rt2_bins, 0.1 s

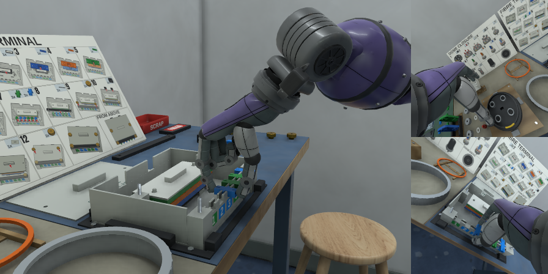R 333 -47 47, 0 0 -100, 100 -1 0, 18, tips 15 25 125, 15 71 126, 7 45 63, -10 43 55. L 411 353 255, 0 0 -100, -100 0 0, 96, tips 15 12 123, 21 -106 124, 4 -106 125, -13 -107 122. Base. Camera 156 400 245, 41 -88 -25, -91 -42 -1

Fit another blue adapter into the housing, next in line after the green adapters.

0 128 128 128 128 128 128 194 128 126 128 128 130 128 128 128 128 128 128 128 128 128 128 128 128 128 0 128 128 128 128 128 128 128 128 128 128 128 128 128 128 128
